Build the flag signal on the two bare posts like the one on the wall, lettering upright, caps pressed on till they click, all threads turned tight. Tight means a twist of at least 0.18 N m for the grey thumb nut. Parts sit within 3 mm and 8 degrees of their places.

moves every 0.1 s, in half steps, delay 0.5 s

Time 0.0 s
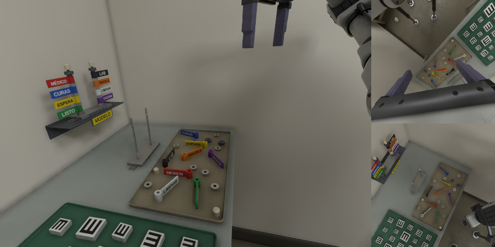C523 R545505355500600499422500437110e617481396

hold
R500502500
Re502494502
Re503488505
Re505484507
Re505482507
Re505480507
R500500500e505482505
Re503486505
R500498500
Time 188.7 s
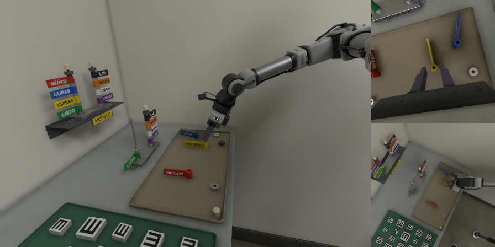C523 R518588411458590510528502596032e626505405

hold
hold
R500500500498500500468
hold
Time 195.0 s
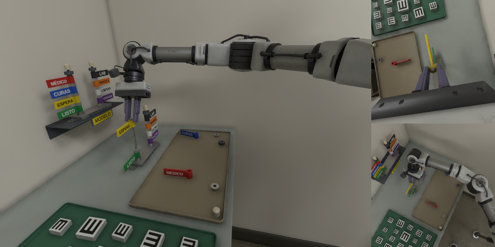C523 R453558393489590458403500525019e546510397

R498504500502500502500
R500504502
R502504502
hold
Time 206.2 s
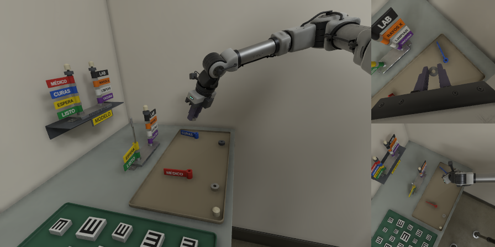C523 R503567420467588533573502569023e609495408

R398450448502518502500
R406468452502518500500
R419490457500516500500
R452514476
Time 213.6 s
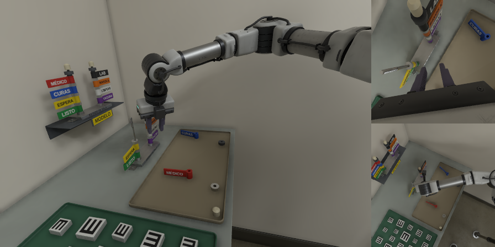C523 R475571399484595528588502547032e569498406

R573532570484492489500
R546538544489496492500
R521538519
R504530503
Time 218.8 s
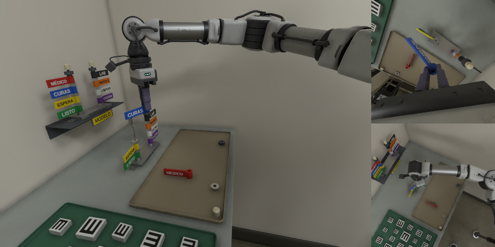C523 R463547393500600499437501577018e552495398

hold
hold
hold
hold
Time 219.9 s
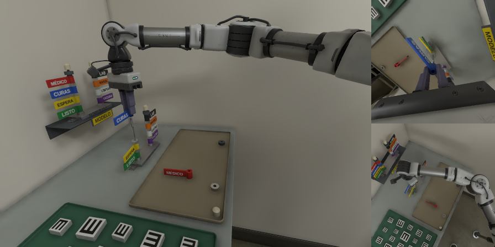C523 R454551393499600498420500560018e543499393

R500510500
R500512500
R500512500
R500510500
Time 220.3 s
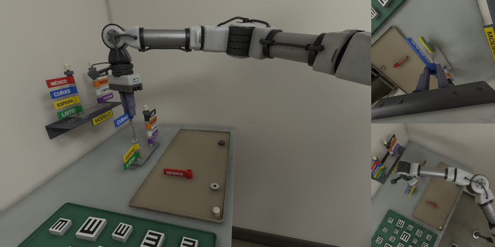C523 R453553393499600498420500560018e543500393

R500510500
R500510500
R500512500
R500512500
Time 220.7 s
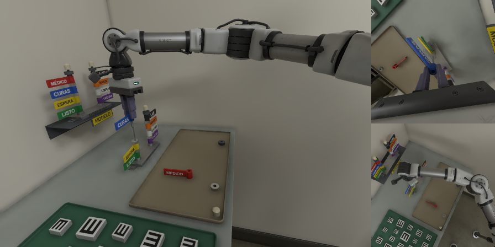C523 R454555393499600498420500560018e543501394

R500510500
R500510500
R498510500
R496506499
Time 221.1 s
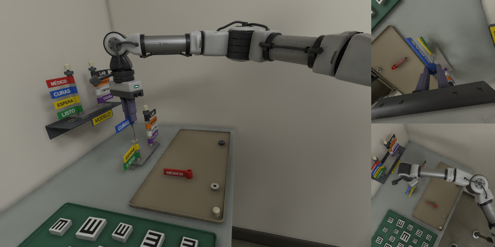C523 R453557393499600498420500560018e543502394

R498502498
R502502498
R506502501
R502502502
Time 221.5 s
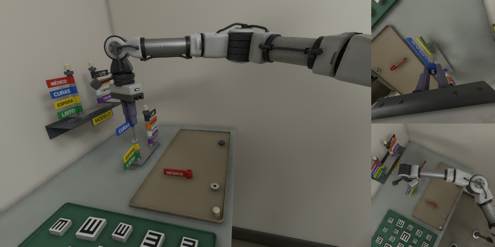C523 R453560393499600498420500560018e543503394

R495504503
R500500500
hold
hold
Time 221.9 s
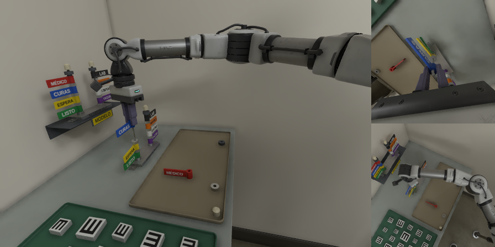C523 R454561393499600499420500560018e544504394

hold
hold
hold
R496502499
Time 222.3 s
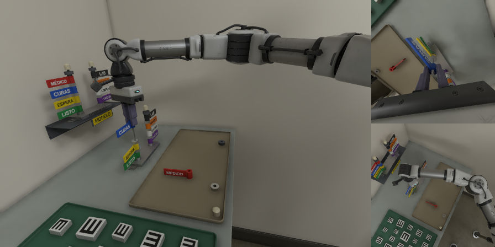C523 R453561393500600498420501560018e543504394

R494504501
R500504498
R504502499
R502502502
R495500503
R496502501500500500500
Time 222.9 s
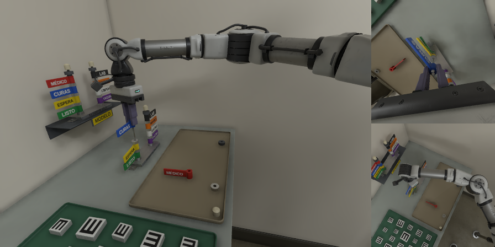C523 R453561393499600498420500560018e543504394

R498502500
R500502500
hold
hold
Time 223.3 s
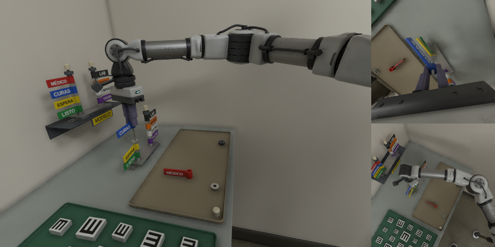C523 R453561393499600498420500560018e543504394

R498516498
R498536498
R498550498
R498550498
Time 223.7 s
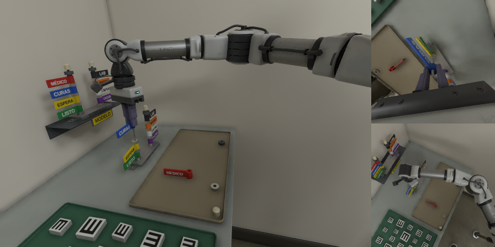C523 R453562393499600498420500560018e543504394

R500540498
R500526498
R498518498
R498514498
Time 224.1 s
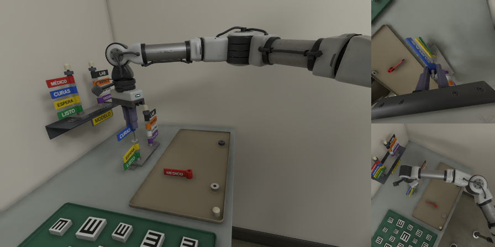C523 R453565393499600499420500561018e543506394

hold
hold
R498506498
R498502498498500500512
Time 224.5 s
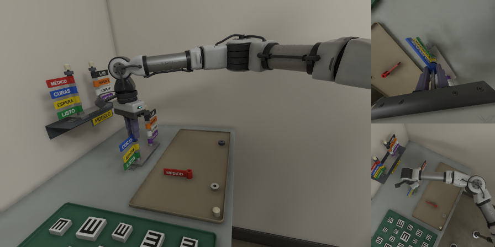C523 R453573393499600499420500561018e543510395

R498500498
hold
R498500498500500502500
hold
hold
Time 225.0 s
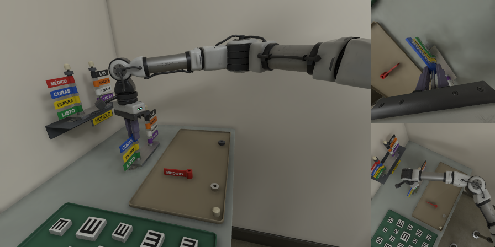C523 R453574393499600499420500561018e543510395

hold
hold
hold
R508490510
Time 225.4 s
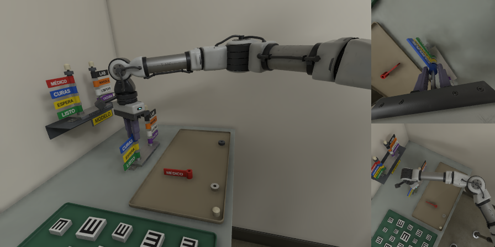C523 R453574392499600499420500560030e543510395

R518478520
R537464530500504500500
R555458528500510500508
R576474497500520500500
R591500458500530498500
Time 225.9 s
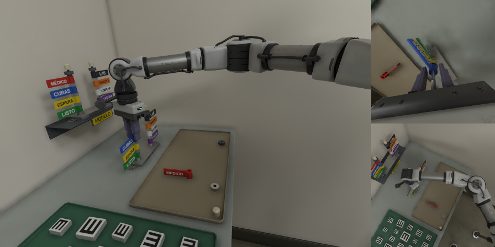C523 R453574393499600499420500561030e543510395

R591518433498536498500
R589526425498538500500
R590528421500538500500
R590528419500538500500
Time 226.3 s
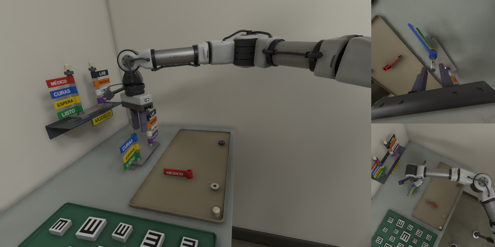C523 R461567398498600499423499563030e551506399

R590530419498538498500
R590530421498538498500
R588530420498540500500
R588530422498538500500
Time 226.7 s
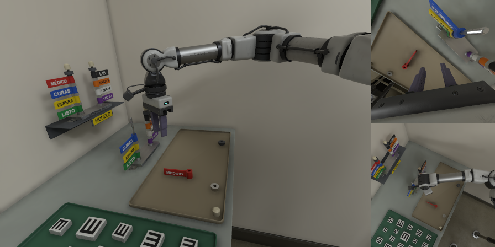C523 R480569386499600499441500580038e568504406

R578534430498532500500e527518506
R563538444498526498500
R538540465500516498500
R515536487500508500500
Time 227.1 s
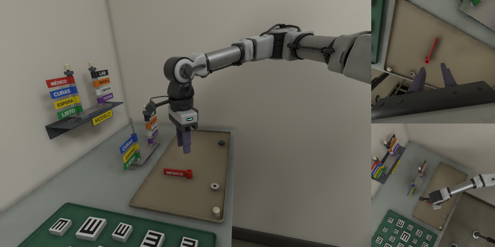C523 R502576367499600499469500595038e582503409

R503526496
R500516500
hold
hold
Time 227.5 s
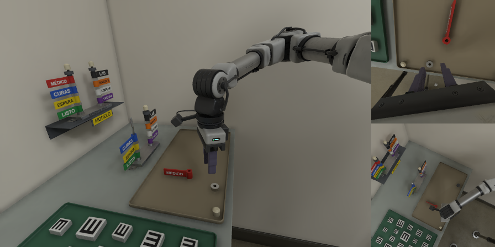C523 R517582354499600499490501599038e585506410

hold
R500514500
R500528498
R500534498
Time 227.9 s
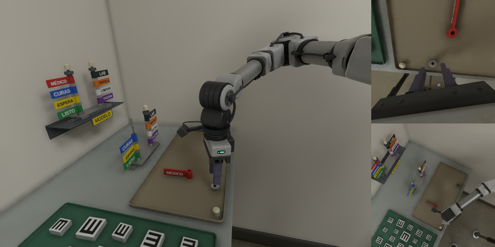C523 R519588352499600498493501600038e585509410

R498532498
R500524500
R500514500
hold
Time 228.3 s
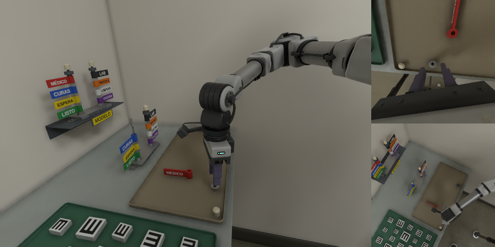C523 R519590352499600499493501600038e585509410

hold
hold
R500500502500500498462
hold
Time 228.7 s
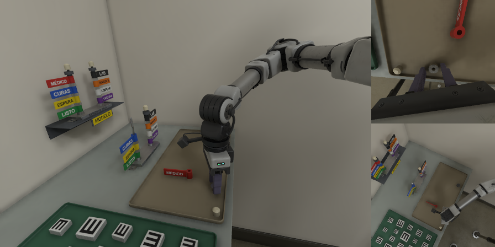C523 R519596352499600498493502600038e583513410

R500500500
hold
hold
hold
hold
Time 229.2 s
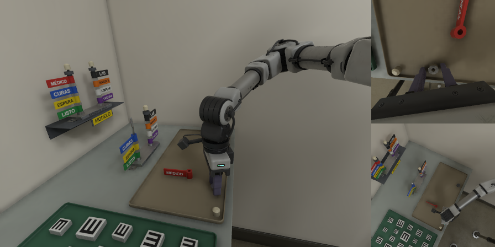C523 R519597352500600498493502600038e583513410

hold
R500482500
R498460502500498502500
R486436509500492500500
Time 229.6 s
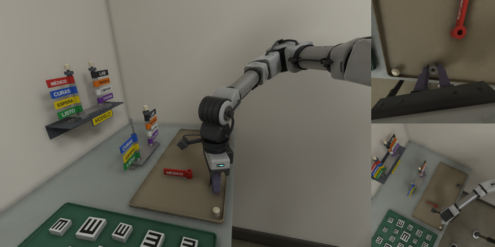C523 R519597352500600499493501600023e583513410

R469418520500486500500
R444418535500474500500
R420428549498464500500
R406436558498458500500
R403438562500456500500e453492490
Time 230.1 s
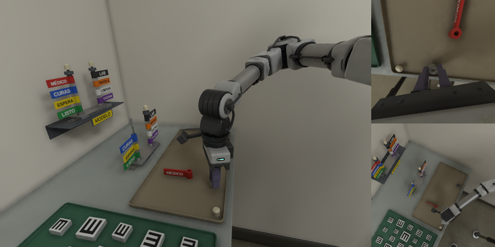C523 R518591352500600499492501600023e583511410

R404440560502454500500
R404440560502454500500
R403440562502454500500
R403440562500454500500
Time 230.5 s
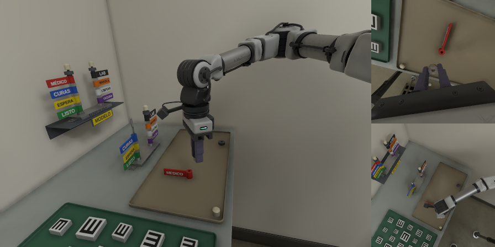C523 R505574361500600498471502596023e581502409

R403440562502454500500
R404442560502456502500
R409458557502458502500
R420480551502462500500
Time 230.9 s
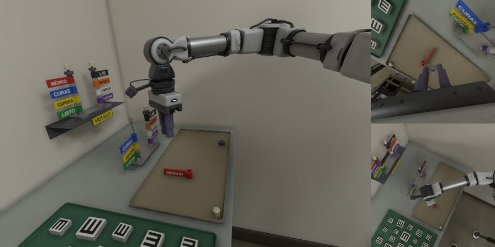C523 R483561374500600498440502580023e569500406

R450510533502476500500
R481532514
R497532505
R500520500
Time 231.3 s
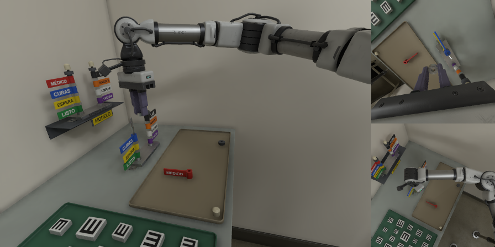C523 R462548387500600498417501556023e553497399

hold
hold
hold
R502500500500498500500
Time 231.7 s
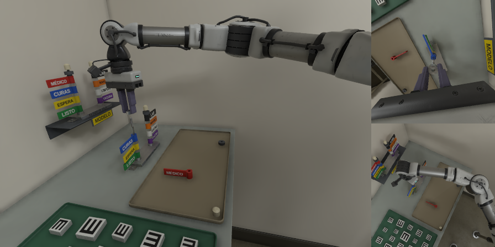C523 R453551393500600499410501544023e543499393

hold
R500500500500500500500
hold
hold
hold
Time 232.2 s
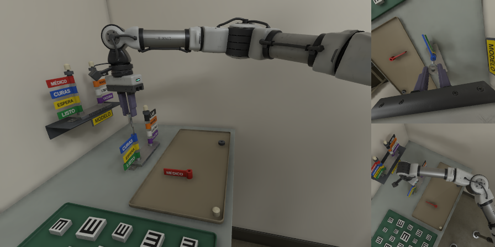C523 R453553393500600499410500544023e543500393

R500502502
R498504502
R498506502
R500508500
R502510500
R500512500
R500512500
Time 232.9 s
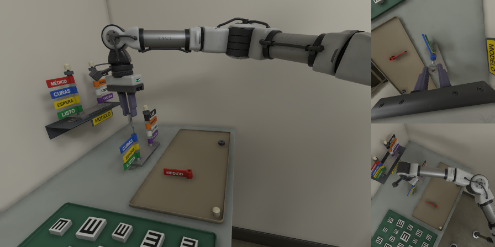C523 R453553393500600499410500543023e543500393

R500510500
R500510500
R500510500
R500510500
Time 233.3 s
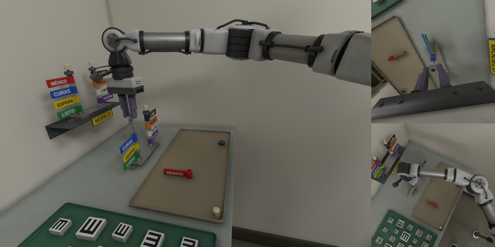C523 R453555393500600499410500543023e543501393

R500510500
R500512500
R500512500
R500510500
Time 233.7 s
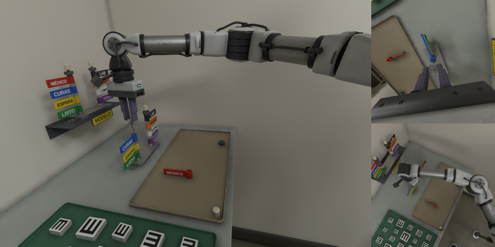C523 R453557393500600499410500543023e543502394

R500510500
R500512500
R500512500
R498508498
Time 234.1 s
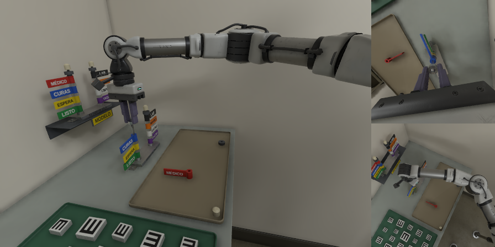C523 R453560393500600499410500543023e543503394

R499504496
R500504500
R503500507
R501500504
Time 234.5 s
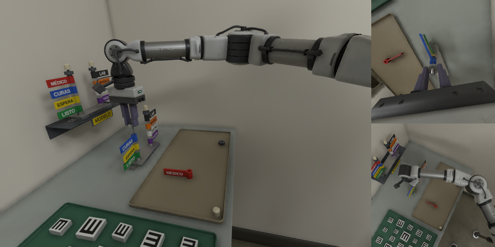C523 R453562393500600499410500543023e543505394

R496500499
R495502497
R498504498
R500504500
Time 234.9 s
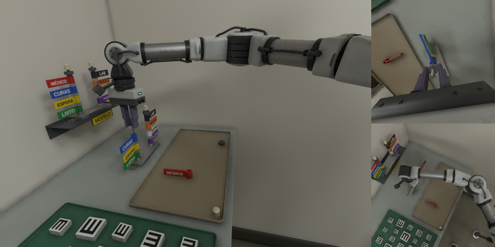C523 R453563393500600499410500543023e543505394

R502504502
hold
R500500500
hold
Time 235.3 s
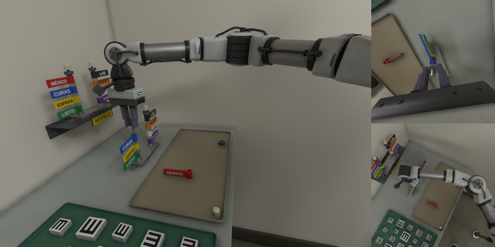C523 R453563393500600499410501543023e542505394

R500504500
R500518498
R500530498
R500528498
R500522500
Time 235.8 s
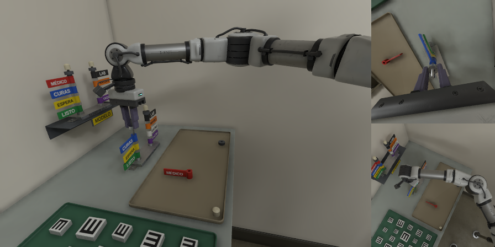C523 R453564393500600499410500543023e543506394

R500516500
R500512500
hold
R500508500
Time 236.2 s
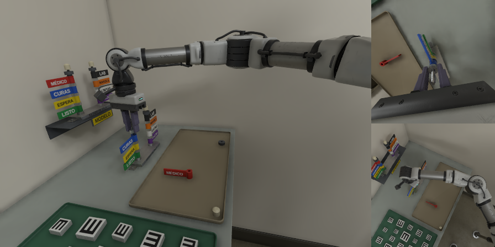C523 R453568393500600499410500543023e543507394

R500502500
R500500500500500500510
R500498500
hold
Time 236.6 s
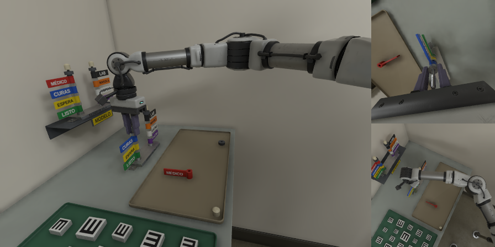C523 R453570393499600499410500543023e543509394

hold
hold
hold
hold
hold
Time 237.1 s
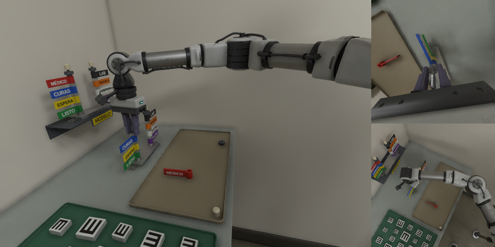C523 R453570393499600499410500543023e543509394

R506490511
R515476526500502500500
R538464534500510500500
R560462527500522500500
R578488488500538500500
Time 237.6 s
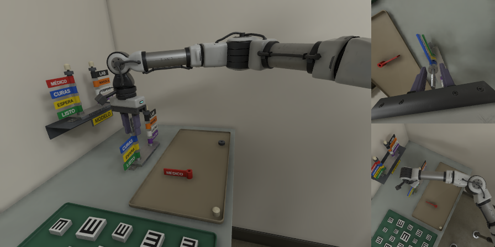C523 R453570393499600499410500543033e543508394

R589520447500554500500
R592540423498560500500
R593544417498562500500
R591546417498562500500
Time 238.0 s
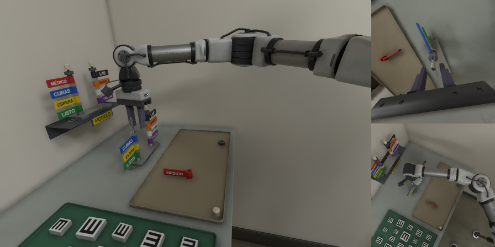C523 R459564398499600499412500548033e547506397

R588546418498560500500e552514515
R583548423498556498500
R571550433498548498500
R545548458500530500500
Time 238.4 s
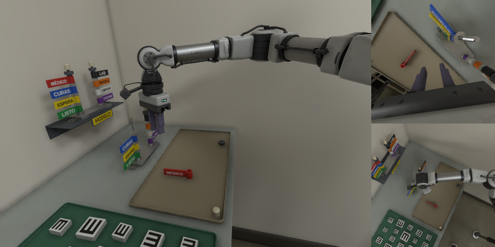C523 R478568387499600499437500578033e564504405

R518542481500512500500
R505530495
R500520500
hold
